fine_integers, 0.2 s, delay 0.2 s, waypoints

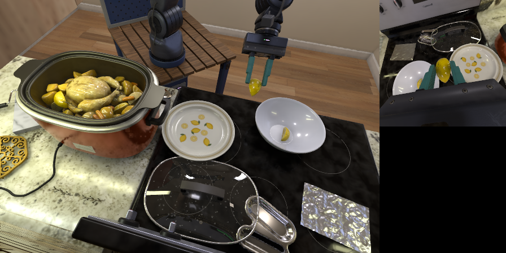R 751 -87 233, 54 -49 -68, -67 -74 0, 36. Camera 1030 -493 629, -48 32 -82, 51 86 4
75086,-8650,23334,24650,-9521,10750,3556

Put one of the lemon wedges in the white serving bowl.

81417,139,17788,25946,-7070,11043,3381
